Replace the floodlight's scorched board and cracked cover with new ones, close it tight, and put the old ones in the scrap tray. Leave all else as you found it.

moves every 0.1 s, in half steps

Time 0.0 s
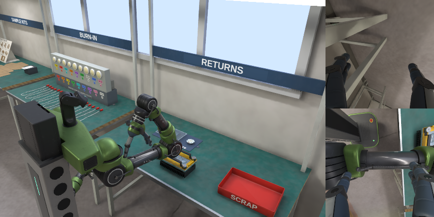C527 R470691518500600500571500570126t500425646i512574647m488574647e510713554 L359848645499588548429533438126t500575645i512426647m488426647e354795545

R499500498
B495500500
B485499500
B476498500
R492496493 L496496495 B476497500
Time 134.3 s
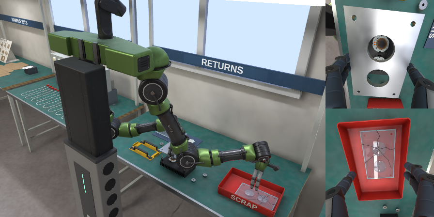C527 R623739517499600499447499415107t500437646i512561647m488561646e528692505 L523740581500600499564501577121t500569646i512431647m488431647e427697576

R436454539496410502500t500511499i500488500m500488500 L490464520
R431470546496392500500t500511500i500488500m500488500 L485470534500496500500
R431484555494382496500t500512500i500488500m500488500 L481480544500490500500
R439492564494380487500t500512500i500488500m500488500 L478488552500484500500
R461496582494382472500t500512500i500488500m500488500 L474492557502480499500
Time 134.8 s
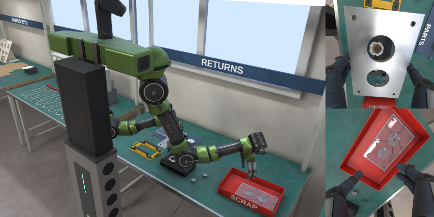C527 R610734528506600495521494402072t500454645i512543647m488543647e526692508 L520735589500600499559501580121t500569646i512431647m488431647e426697577

R483496596494388459500t500512500i500488500m500488500 L473494559502480499500
R497494605493392448500t500512500i500489500m500489500 L473496559502482499500
R498492605489394443500t500503500i500498500m500498500 L474496558500484500500
R491492599484394443500t500510498i500492499m500492499 L474496558500484500500
R484490592478392444500t500502500i500499500m500499500 L475496560500484500500
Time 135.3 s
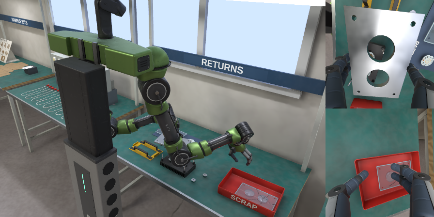C527 R610733549542590506577468445046t500468645i512531646m488531646e519695513 L515734601500600499549501587121t500569646i512431647m488431647e423698579

R473488583473392447500t500510498i500492499m500492499 L473496561500484500500
R465486576468392451500t500499500i500500501m500500501 L473496559500484500500
R454488570463392455500t500499500 L473496559501484502500
R447488565462392461500t500497501i500502500 L474496558503484501500
R435492559457390465500m500501500 L474496558502484499500
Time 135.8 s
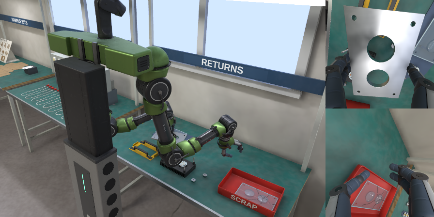C527 R603730564558577527575437520044t500469645i512530647m488530647e509697515 L511734614500600499538501592121t500569646i512431647m488431647e422698581

R426494555455390470500 L474496558502484499500
R416498551453390476500 L473496559500482500500
R406500549451390481500 L473496559500482500500
R398502550452388487500 L475496560500484500500
R391504549452388492500 L475496560500484500500
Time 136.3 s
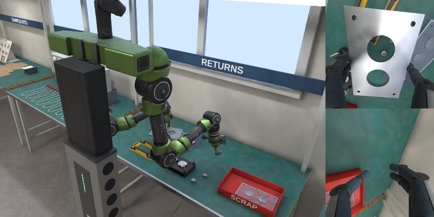C527 R584730576542581542522447582044t500469645i512530646m488530647e501699514 L506734626500600499527501596121t500569646i512431647m488431647e421698583

R382508549453386498500 L475496560500484500500
R371510545454386502500 L474496558502484499500
R358510540457386507500 L474496558502484499500
R349508536459386511500 L474496558502484499500
R342508526463384515500 L474496558500484500500
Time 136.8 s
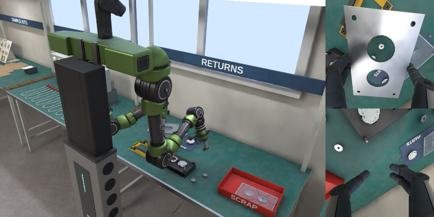C527 R556733585507594533451474583044t500469645i512530646m488530647e495699513 L501733639501600499515501599121t500569646i512431647m488431647e422698585

R340508518465384519500 L476496558501484502500i500522504
R343506505469382519500 L477496555501486502500
R352506495474382519500 L477496550501486502500
R372506492483380515500 L479496545500488500500
R398508495490384511500 L481496540502488499500
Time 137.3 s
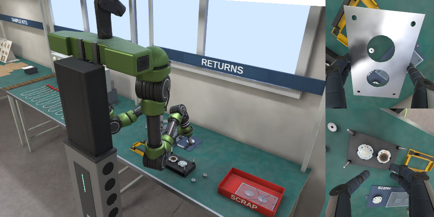C527 R525734585478597506405477523044t500469645i512530646m488530647e491700509 L496733650500600499505501600121t500569646i512431647m488431647e424697588

R425520504497412508500 L485496534502490499500
R448528511500444504500 L488496526502492499500
R466528512501474502500 L492498517
R480520509501488502500 L495498509
R489510505 L497498504
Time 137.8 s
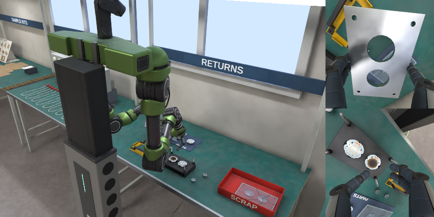C527 R516739587475597497404475490044t500469645i512530646m488530647e490700505 L495733655501600499501501600121t500569646i512431647m488431647e424697590

hold
hold
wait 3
R501500497
hold
hold
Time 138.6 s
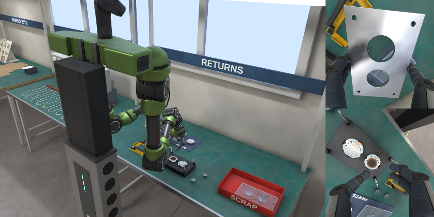C527 R516740587475597497404474490044t500469645i512530646m488530647e490700505 L494732655501600500501500600121t500569646i512431647m488431647e424697590

R499500498
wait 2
R499516498
R500532496
R499548494
R499550494502498499500
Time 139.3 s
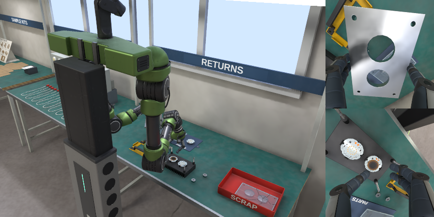C527 R516745586475597497404474490044t500469645i512530646m488530647e490700504 L494732655501600500501500600121t500569646i512431647m488431647e424697590

R497550495
R498546496
R499538498
R499530498
R499522498
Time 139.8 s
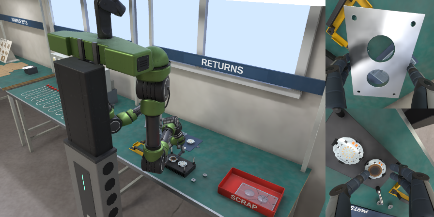C527 R516753586475597497404475489044t500469645i512530646m488530647e489699503 L494732655501600500501500600121t500569646i512431647m488431647e424697590

R499516498
R502510499
R502508499
hold
hold
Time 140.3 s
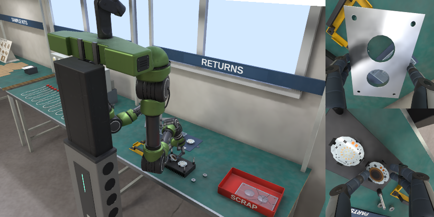C527 R516756586475597497404475489044t500469645i512530646m488530647e489699503 L494732655501600500501500600121t500569646i512431647m488431647e424697590

hold
R499500498499500503500t500504500i500496500m500495499
Rm500494499
R500498500498502505500t500499500i500496500m500495500
R499498498499502507500i500496500m500496500
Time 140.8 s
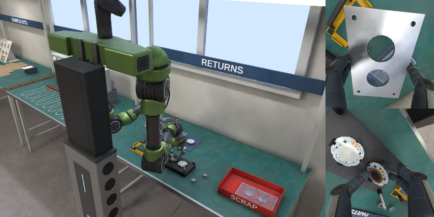C527 R516756586473596497404473490039t500470645i512526646m488525646e489699503 L495732655501600500501500600121t500569646i512431647m488431647e424697590

R499498498499500507500i500496500m500496500
R499498498499500507500i500496500m500496500
R499498498499500507500i500496500m500496500
R500498500i500496500m500496500
R502498499502500499500i500496500m500496500
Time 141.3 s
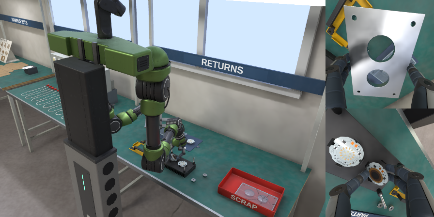C527 R516755586468595496406468490035t500468645i512521646m488520646e490700504 L494732655501600500501500600121t500569646i512431647m488431647e424697590

R502496499503500492500i500496500m500496500
R504496498502500486500i500496500m500496500
R504498498501500484500i500496500m500496500
R504498500500500482500i500496500m500496500
R504498500502500481500i500496500m500496500
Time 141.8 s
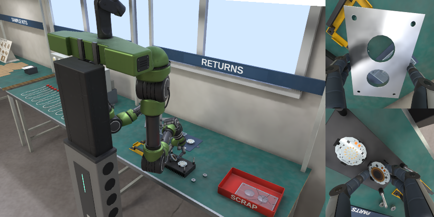C527 R517755586478597497403478490029t500468645i512515646m488514646e489699503 L494732655501600500501500600121t500569646i512431647m488431647e424697590

R504498500502500481500i500496500m500496500
R504498500502500481500i500496500m500496500
R504498500503500483500i500496500m500496500
R504498500503500483500i500496500m500495500
R506500499503500483500i500496500m500495500
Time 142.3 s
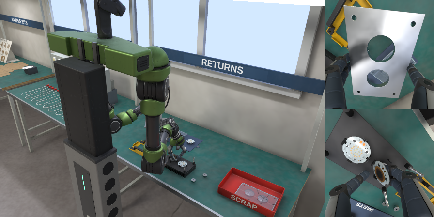C527 R519755586490600499401490490024t500468645i512509646m488508647e489699501 L494732655501600500501500600121t500569646i512431647m488431647e424697590

R506500499501500484500i500496500m500495500
R504500498500500487500i500496500
Rt500503499i500499499m500499499
Rt500508499i500496498m500496498
Rt500504500i500498500m500499500
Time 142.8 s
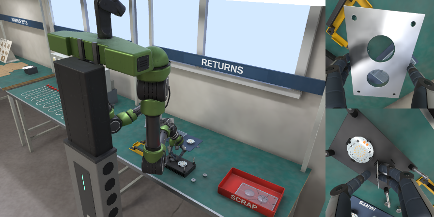C527 R520755586497600499401497490015t500472645i512505645m488503645e489699500 L494732655501600500501500600121t500569646i512431647m488431647e424697590

Rt500503501m500500501
Rt500503501
Rt500504501
Rt500505500
Rt500505500
Rt500506500
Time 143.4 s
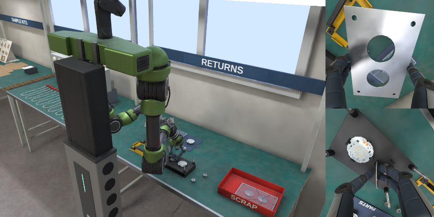C527 R520755586497600499401497490009t500478646i512504646m488504647e489699500 L494732655501600500501500600121t500569646i512431647m488431647e424697590

Rt500505500
Rt500505500
Rt500505500
Rt500505500
Rt500505500
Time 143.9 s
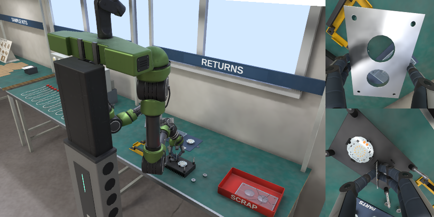C527 R520755586497600499401497490001t500486646i512504646m488504647e489699500 L494732655501600500501500600121t500569646i512431647m488431647e424697590

Rt500506500
Rt500503499i500498499m500497499
Rt500506497i500494497m500493497
Rt500509495i500490496m500490496
Ri500491496m500491496 Lt500477504i500523504
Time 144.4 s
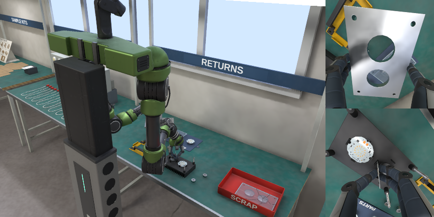C527 R520755586497600499401497490000t500489645i512504646m488503646e489699500 L494732655501600500501500600121t500569646i512431647m488431647e424697590

Rt500510495
Rt500510496
hold
R497498499
R497490499
R499480498
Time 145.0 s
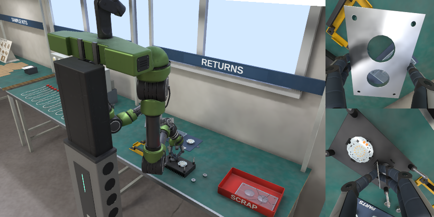C527 R520754586497600499401497490000t500489645i512503646m488503646e489699500 L494732655501600500501500600121t500569646i512431647m488431647e424697590

R499464498
R499448498
R499418498
R503394496500504500500
R517400490499530498500
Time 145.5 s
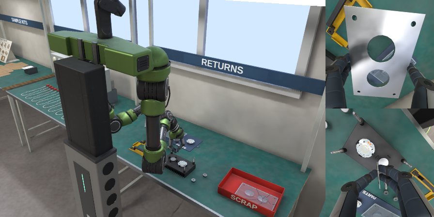C527 R520740586498600500400498491000t500489645i512503646m488503646e489699501 L494732655501600500501500600121t500569646i512431647m488431647e424697590

R536426483501562497500
R563462493506588493500
R589482511513600490500
R617494529524602484500
R638498539531600481500
